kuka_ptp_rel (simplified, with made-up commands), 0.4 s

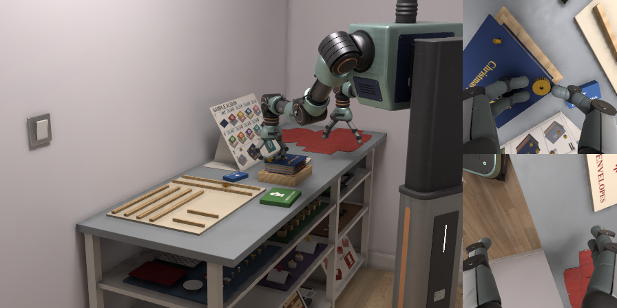R joints 45 2 50 -1 -94 -20, 639 -268 119, 0 -4 -100, 95 32 -1, 126, tips 0 -86 139, 12 85 140, -12 85 140. L joints 41 -13 48 -10 -90 -93, 616 114 86, 1 0 -100, 20 98 1, 31, tips 0 25 129, 12 -24 131, -12 -22 130. Torso joints 816. Base. Camera -1307 1383 741, 84 -48 -26, -49 -87 0

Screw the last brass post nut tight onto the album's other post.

R: PTP_REL {A1 -0.04, A2 0.01, A3 0.08, A4 0.02, A5 -0.03, A6 -0.01}
L: PTP_REL {A1 -0.95, A2 0.07, A3 1.64, A4 -0.10, A5 -0.71, A6 -3.29}
L: GRIP(19.8)
L: SET_thumb({thumb_x 0.0, thumb_y -3.9, thumb_z 0.2})
L: SET_index({index_x 0.0, index_y 6.4, index_z 0.1})
L: SET_middle({middle_x 0.0, middle_y 7.3, middle_z 0.8})
